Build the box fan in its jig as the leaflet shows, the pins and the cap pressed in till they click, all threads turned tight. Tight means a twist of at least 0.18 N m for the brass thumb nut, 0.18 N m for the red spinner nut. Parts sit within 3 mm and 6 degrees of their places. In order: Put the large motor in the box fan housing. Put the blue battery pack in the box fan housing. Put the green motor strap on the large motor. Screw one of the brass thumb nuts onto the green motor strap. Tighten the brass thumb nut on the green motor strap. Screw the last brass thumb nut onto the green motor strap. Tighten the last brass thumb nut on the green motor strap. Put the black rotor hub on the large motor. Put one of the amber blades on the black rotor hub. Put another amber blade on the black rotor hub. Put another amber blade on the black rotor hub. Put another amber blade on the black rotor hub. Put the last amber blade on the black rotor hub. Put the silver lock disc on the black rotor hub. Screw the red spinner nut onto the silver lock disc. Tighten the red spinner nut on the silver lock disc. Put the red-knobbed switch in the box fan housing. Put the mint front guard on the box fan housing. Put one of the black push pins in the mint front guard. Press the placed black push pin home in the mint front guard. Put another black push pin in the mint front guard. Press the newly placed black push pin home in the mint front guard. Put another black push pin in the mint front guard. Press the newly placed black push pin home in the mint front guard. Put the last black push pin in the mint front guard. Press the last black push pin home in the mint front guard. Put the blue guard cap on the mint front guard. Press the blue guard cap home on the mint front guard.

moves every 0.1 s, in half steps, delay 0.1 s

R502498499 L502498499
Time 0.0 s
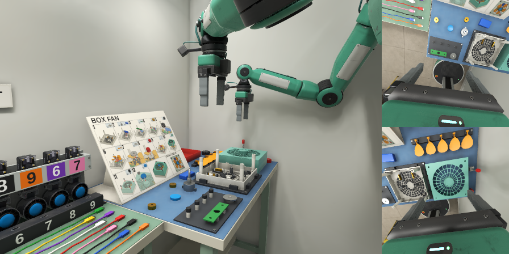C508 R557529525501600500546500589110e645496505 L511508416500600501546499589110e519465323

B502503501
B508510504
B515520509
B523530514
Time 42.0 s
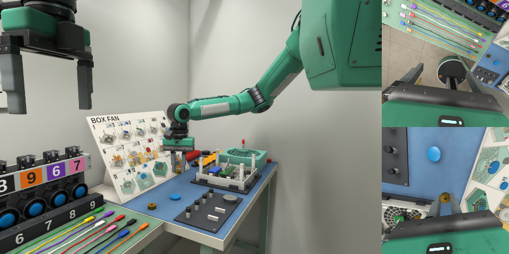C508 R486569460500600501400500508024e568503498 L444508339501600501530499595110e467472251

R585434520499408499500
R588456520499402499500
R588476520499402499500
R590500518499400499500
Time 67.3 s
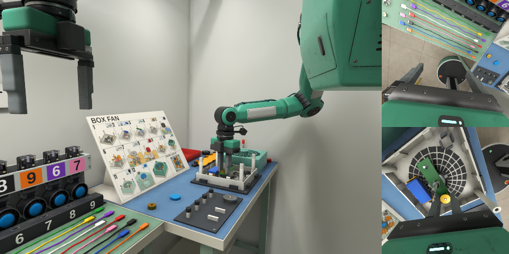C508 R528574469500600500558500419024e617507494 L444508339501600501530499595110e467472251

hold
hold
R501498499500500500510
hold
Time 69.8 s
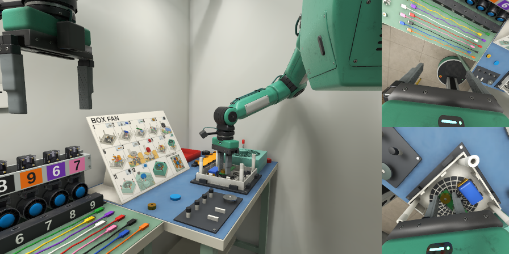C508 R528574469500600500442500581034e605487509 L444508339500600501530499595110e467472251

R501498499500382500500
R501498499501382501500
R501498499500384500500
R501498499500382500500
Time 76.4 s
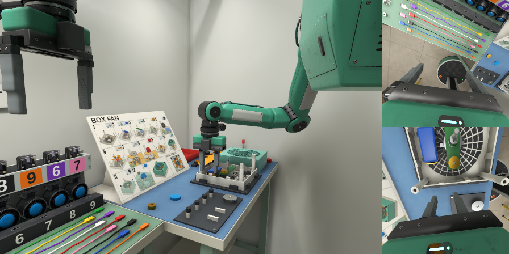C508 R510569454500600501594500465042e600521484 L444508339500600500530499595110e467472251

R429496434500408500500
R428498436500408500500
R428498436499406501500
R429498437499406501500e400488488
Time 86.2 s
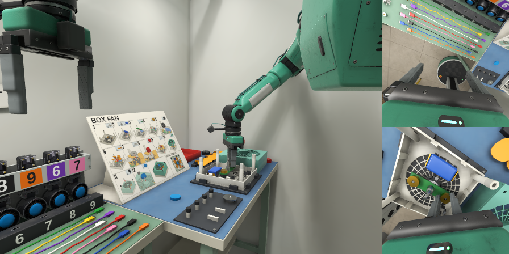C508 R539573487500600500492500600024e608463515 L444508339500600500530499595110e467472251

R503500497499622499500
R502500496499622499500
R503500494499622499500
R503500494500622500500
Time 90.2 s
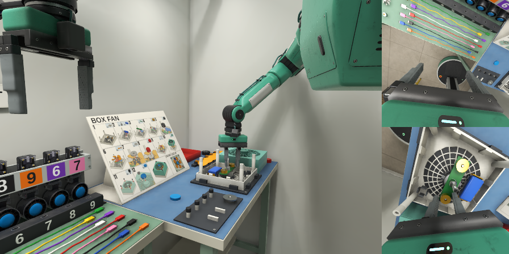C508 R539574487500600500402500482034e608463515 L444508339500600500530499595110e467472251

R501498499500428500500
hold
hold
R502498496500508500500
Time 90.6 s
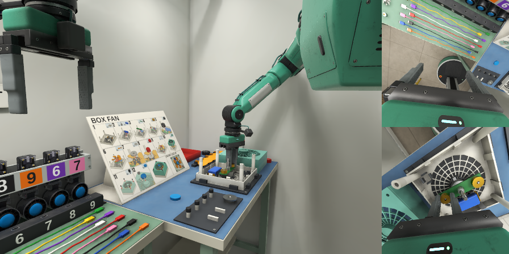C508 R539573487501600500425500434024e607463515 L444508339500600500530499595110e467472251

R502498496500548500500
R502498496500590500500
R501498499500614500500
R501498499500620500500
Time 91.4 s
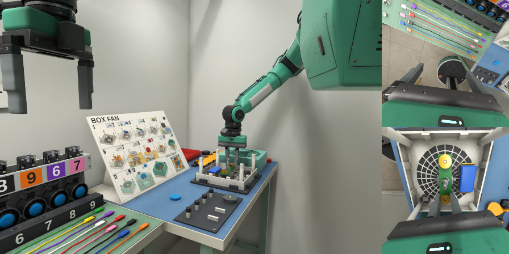C508 R539574487500600500410500544024e608464515 L444508339500600501530499595110e467472251

R503498497499620499500
R503498497500620497500
R503498497500620497500
R503498497499620499500
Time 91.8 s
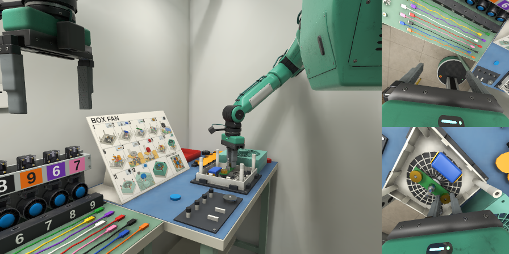C508 R538574487500600500475500597024e608464515 L444508339500600500530499595110e467472251

R503498497500620500500
R503498497499620499500e496500501
R504498496499620499500
R503498494499620499500
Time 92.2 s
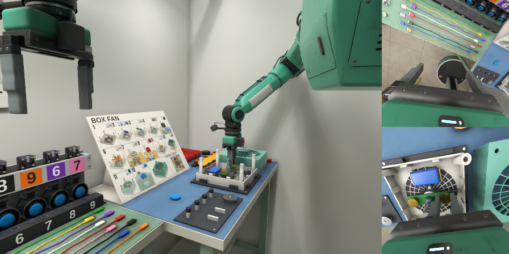C508 R538574487500600500556500583024e609464515 L444508339500600500530499595110e467472251

R503498494500620500500
R503498494500620500500
R503498494499620499500
R503498494499618499500
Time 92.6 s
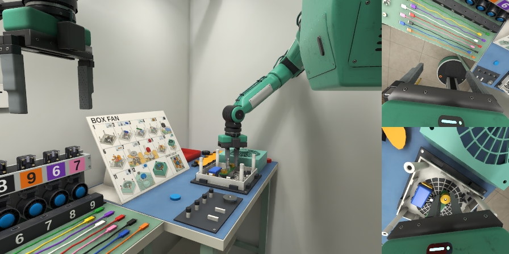C508 R539574487500600500599500511024e609465515 L444508339500600500530499595110e467472251

R503498494499620499500
R502498496500614500500
R502498496500574500500
hold
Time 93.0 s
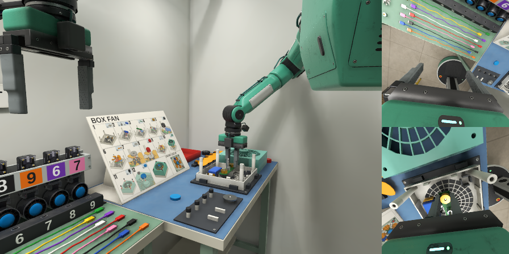C508 R539574487500600500575500434024e610465515 L444508339500600500530499595110e467472251

hold
hold
R502498496500500500510
hold
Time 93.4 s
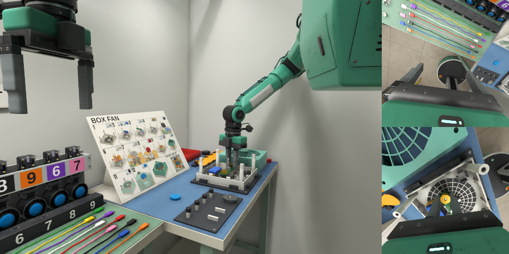C508 R539574487500600500566500425024e610465515 L444508339500600500530499595110e467472251

hold
hold
R500498497500474500500
R501498499500428500500
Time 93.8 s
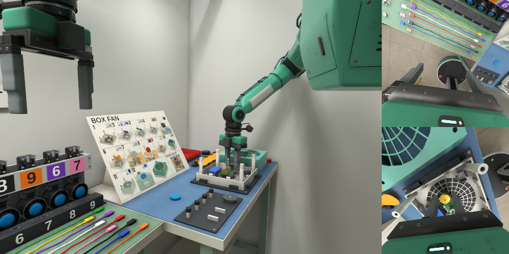C508 R539574487500600500567500425034e610465515 L444508339500600501530499595110e467472251

R501498499500394500500
R501498499500382500500
R501498499499380501500
R500498500499380501500
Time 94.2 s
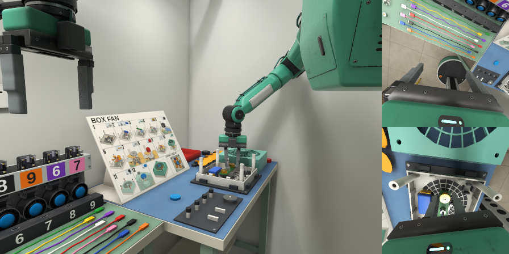C508 R539574487500600500599500490034e609465515 L444508339500600501530499595110e467472251

R500498500501380501500
R500498497501380501500e491498502
R502498496500380500500
R501498499500380500500
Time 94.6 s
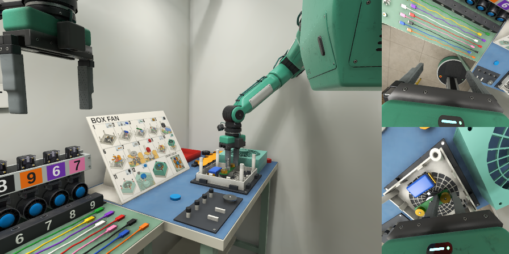C508 R539574487500600500573500569034e609465515 L444508339500600500530499595110e467472251

R501498499500380500500
R501498499500380503500
R501498499500382503500
R501498499501382501500
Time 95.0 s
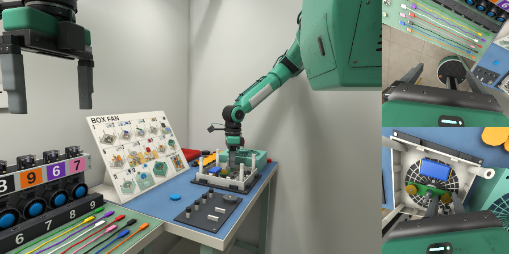C508 R539574487500600499496501600034e608464515 L444508339500600501530499595110e467472251

R501498499501380501500
R501498499500380500500
R501498499500380500500
R501498499501380501500
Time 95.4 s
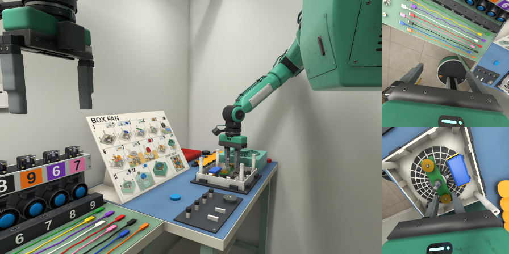C508 R539574487500600500422500562034e608464515 L444508339500600501530499595110e467472251

R503498497501380501500
R501498499501380501500
R500498497501380501500
R501498499500380500500
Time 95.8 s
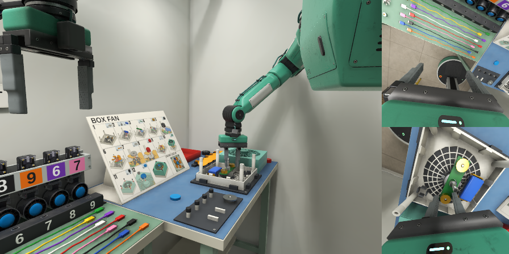C508 R539574487500600500402500482034e608464515 L444508339500600501530499595110e467472251

R501498499500406500466
R501498499500450500500
hold
hold
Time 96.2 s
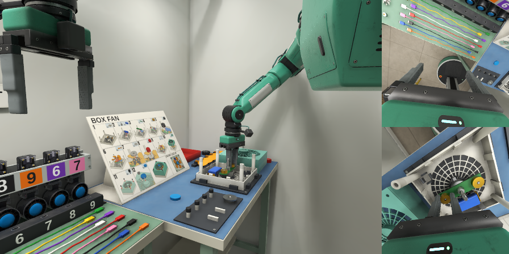C508 R539574487501600500425500434024e608463515 L444508339500600500530499595110e467472251

R500498497500526500500e491496502
R500498497500572500500
R500498497500606500500
R501498499500618500500
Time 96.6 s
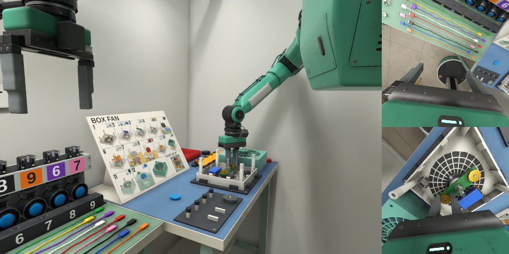C508 R539574487500600500408500461024e607463516 L444508339500600500530499595110e467472251

R501498499500620500500
R503498497500622500500
R503498497500620500500
R503498497499620499500
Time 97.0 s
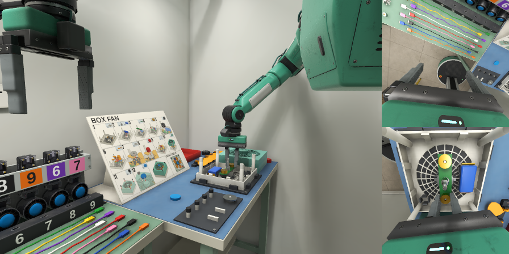C508 R539574487500600500410500544024e607463515 L444508339500600500530499595110e467472251

R501498499499620499500
R503498497499620499500
R503498497499620499500
R503498497499620499500
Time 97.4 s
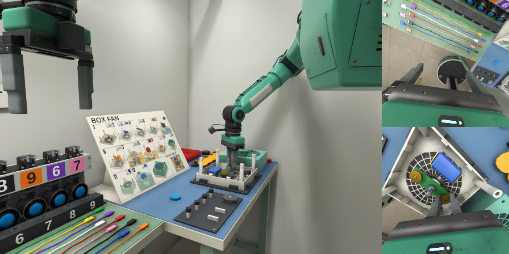C508 R538574487499600500475500597024e608464515 L444508339500600500530499595110e467472251

R503498497499620499500
R503498497499620499500
R504500496499620499500
R504500496499620499500
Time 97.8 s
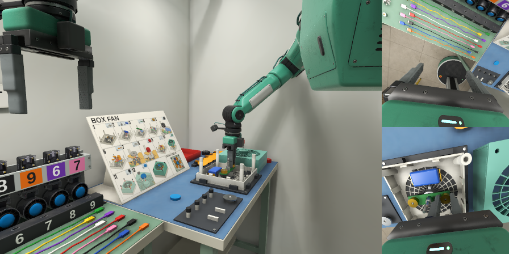C508 R538574487500600501556500583024e609465515 L444508339500600500530499595110e467472251

R503500494497620500500
R503500494497620500500e496500501
R503500494497620500500
R503500494497620500500
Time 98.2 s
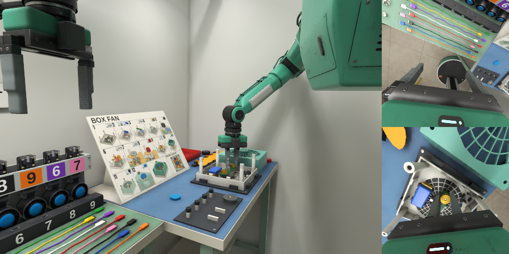C508 R539574487500600500599500512024e609465515 L444508339500600500530499595110e467472251

R503500494499622499500
R503500494499620499500
R502500496499594499500
R500500494499548499500
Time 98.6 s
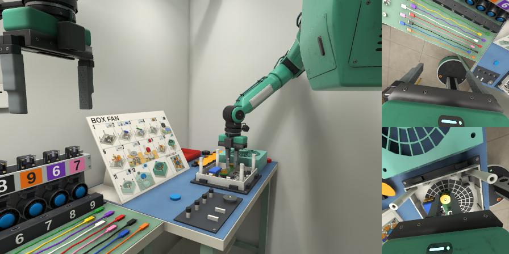C508 R539574487500600500574500433024e609465515 L444508339500600500530499595110e467472251

hold
hold
hold
R502500496499500501510
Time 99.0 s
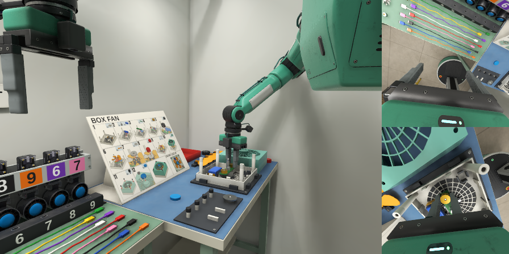C508 R539574487500600500566500424024e609465515 L444508339500600500530499595110e467472251

hold
R500498497
R500496497500498500500
R501498499500472500500
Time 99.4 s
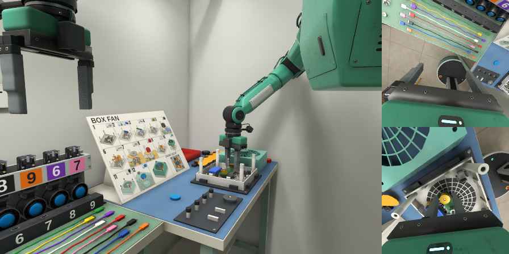C508 R539574487500600500565500424034e610465515 L444508339500600501530499595110e467472251

R501498499500428500500
R500498500500394500500
R500498497501382501500
R501498499501380501500
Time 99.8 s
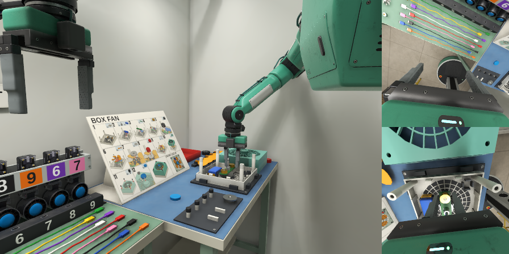C508 R539574487500600500595500469034e609465515 L444508339500600501530499595110e467472251

R501498499500380500500
R501498499500380500500
R501498499500380500500
R501498499501380501500
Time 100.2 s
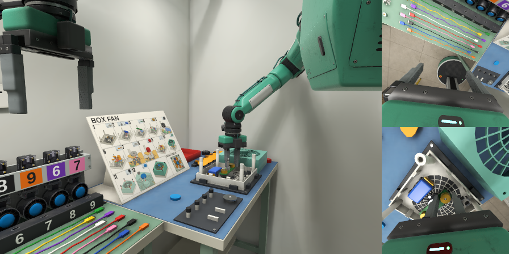C508 R539574487500600500586500551034e609465515 L444508339500600501530499595110e467472251

R501498499499380501500
R500498497499380501500
R501498499501380501500
R501498499501380501500
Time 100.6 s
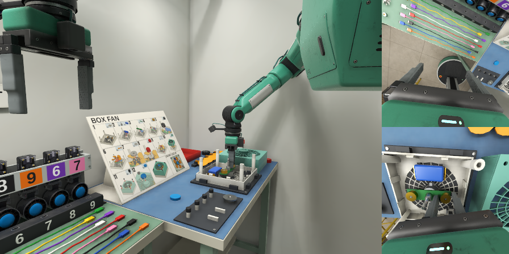C508 R539574487500600499517501599034e609465515 L444508339500600501530499595110e467472251

R501498499500380500500e491496502
R501498499500380500500
R500498497501380501500
R502498496501380501500
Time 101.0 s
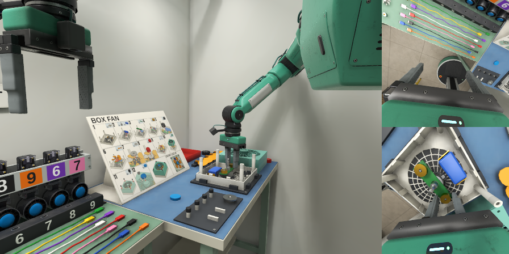C508 R539574487500600500437501578034e608464515 L444508339500600501530499595110e467472251

R501498499501380501500
R503498500500380500500
R501498499500380500500
R500498497501380501500
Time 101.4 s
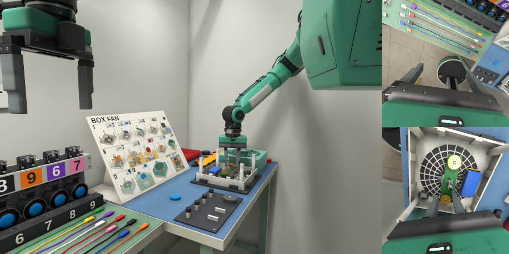C508 R539574487500600500400501503034e607464515 L444508339500600501530499595110e467472251

R500498497500380503500
R501498499499406501466
R503498500500452500500
hold
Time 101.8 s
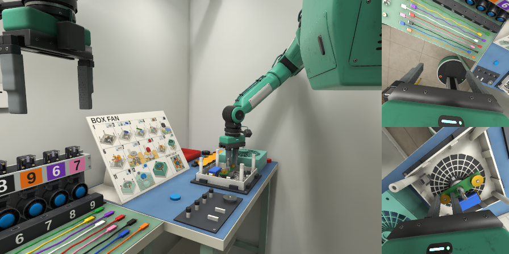C508 R539574487500600500424500435024e607463515 L444508339500600501530499595110e467472251

hold
R501498499500526500500
R501498499500570500500
R501498499500606500500
